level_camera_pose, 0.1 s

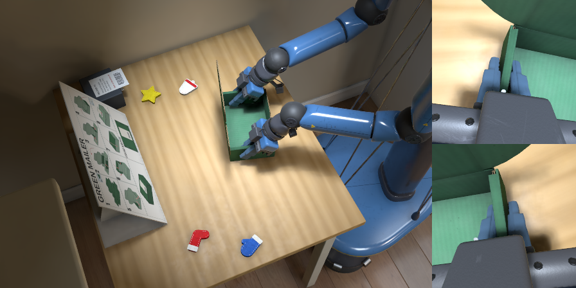R 17 1442 1017, -58 81 -7, -13 0 99, 14. L 47 1426 810, -60 80 -7, -14 -1 99, 14. Base. Camera 1468, -3 86 51, 100 3 0
R504861504442581493487500599014 L512857453440580493486499599014 B500500500

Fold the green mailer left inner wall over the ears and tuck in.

R504863504440580492486500599011 L511860452441580491485500599011
